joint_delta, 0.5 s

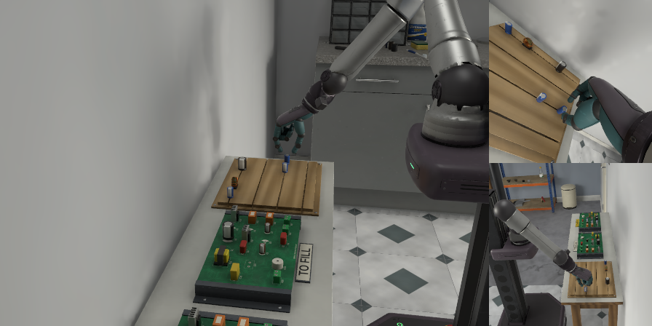R joints 79 51 43 114 -3 0 -53, 452 -250 48, 3 1 -100, 100 0 3, 14, tips 15 27 124, 16 67 125, 6 43 74, -10 40 66, -22 39 60. Torso joints 643. Base. Camera 347 1111 586, 15 -91 -39, -99 -17 -1

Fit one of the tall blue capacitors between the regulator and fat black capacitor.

R496531492491486490487495t500504500i500497500m500500500r500500500l500500500
